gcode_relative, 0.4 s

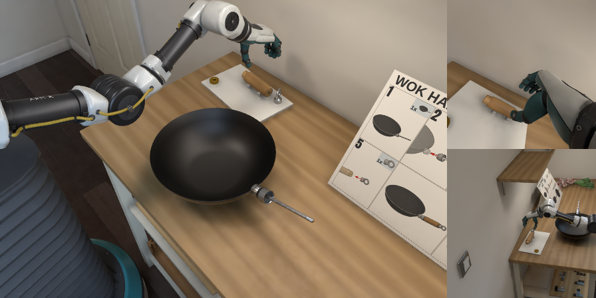R 749 -335 127, 18 -3 -98, 94 -30 18, 57, tips 15 10 124, 21 83 126, 4 83 126, -12 83 122, -28 86 109. Base. Camera -33 -809 732, 53 42 -74, 59 -80 -3

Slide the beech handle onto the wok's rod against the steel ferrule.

G91 G1 X-2.3 Y-4.5 Z0.6 A0.2 B-0.1 C0.0 S57.2
M100 (base) 5.5 12.5 0.1
